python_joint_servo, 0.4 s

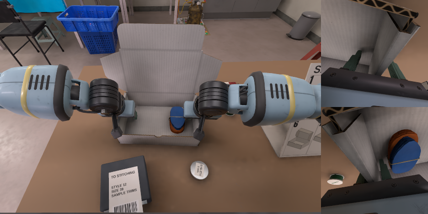R joints 112 35 -98 112 56 -78 85, 524 -133 23, 37 -1 -93, 5 100 1, 27. L joints 121 35 -109 111 -119 68 -98, 531 137 22, 36 -2 -93, 4 100 0, 70. Torso joints 351. Base. Head 0 52. Camera 208 0 485, 62 0 -78, 0 -100 0
right.servo_j([1.953, 0.618, -1.712, 1.963, 0.975, -1.357, 1.491])
right.gripper.move(0.027)
left.servo_j([2.114, 0.608, -1.906, 1.938, -2.072, 1.183, -1.702])
left.gripper.move(0.070)
torso.move(0.351)
base.move(0.000, 0.000, 0.000)
head.move(-0.002, 0.901)

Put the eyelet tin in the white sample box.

right.servo_j([2.037, 0.648, -1.621, 2.041, 1.155, -1.472, 1.470])
left.servo_j([2.217, 0.641, -1.838, 2.019, -1.916, 1.282, -1.740])
head.move(-0.002, 0.902)
